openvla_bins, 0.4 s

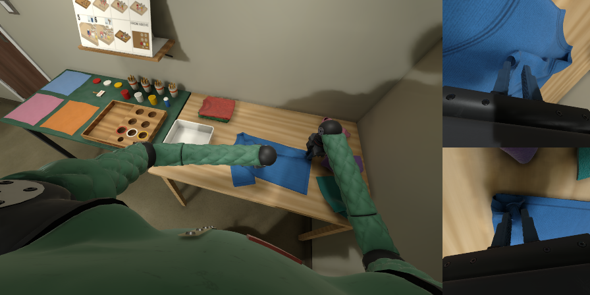R 465 40 906, 0 55 84, -6 84 -55, 18. L 164 47 904, -8 7 99, -16 -99 5, 20. Base. Camera 1602, 0 -55 -84

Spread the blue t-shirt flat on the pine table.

111 154 84 129 140 147 53 115 144 91 92 134 127 55 128 128 128
